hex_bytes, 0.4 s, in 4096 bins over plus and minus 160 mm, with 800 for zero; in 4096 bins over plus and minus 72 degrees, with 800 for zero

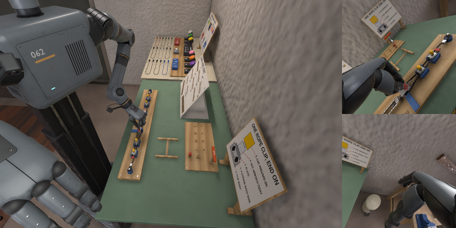R -164 262 106, 0 100 0, 88 0 -47, 96, tips 17 -13 122, 29 106 123, 6 107 125, -18 107 121. L -175 709 657, 0 100 1, -94 0 34, 0, tips 16 -41 123, 24 -51 125, 6 -50 124, -13 -40 65. Base. Camera 794, 1 68 73, 100 -2 0

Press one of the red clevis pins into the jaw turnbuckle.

8008008008008008000008008008008008008008008008008008008007FC7FF863800800800FFF7EE8638198007D48118007DA8247FF7FF7E2800800800
